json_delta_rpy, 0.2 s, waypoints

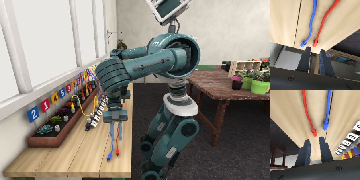R 315 -117 54, 6 -63 -77, 100 9 0, 21. L 307 290 54, -11 62 -77, -99 -16 1, 21. Base. Camera 238 824 466, -2 -94 -33, -100 1 1

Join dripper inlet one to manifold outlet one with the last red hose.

{"right": {"position": {"x": -0.1, "y": -10.2, "z": -10.3}, "rotation": {"roll": -2.5, "pitch": -0.2, "yaw": 0.0}}, "left": {"position": {"x": -1.3, "y": 10.4, "z": -10.3}, "rotation": {"roll": 2.1, "pitch": -0.2, "yaw": 0.0}, "grip": 0.16}}
